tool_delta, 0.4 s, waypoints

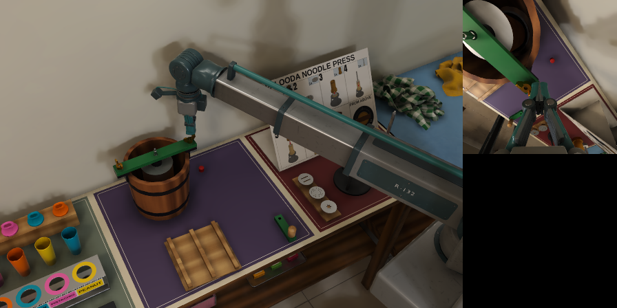R -105 1003 1030, 0 100 0, 17 0 99, 0. Base. Camera 1234, 1 73 68, 100 -1 0

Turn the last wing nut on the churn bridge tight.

R478458500500500481500 B500499500
